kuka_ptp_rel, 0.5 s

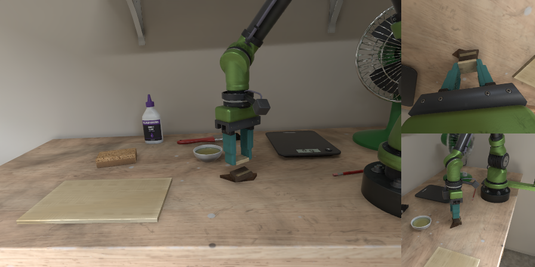R joints 17 19 -1 123 -11 45 23, 322 -107 57, 0 0 -100, 80 60 0, 39. Camera 366 444 284, 7 -95 -29, -100 -6 -6

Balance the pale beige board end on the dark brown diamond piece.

PTP_REL {A1 1.94, A2 2.99, A3 2.20, A4 0.54, A5 -0.13, A6 -4.17, A7 2.32}
GRIP(29.3)
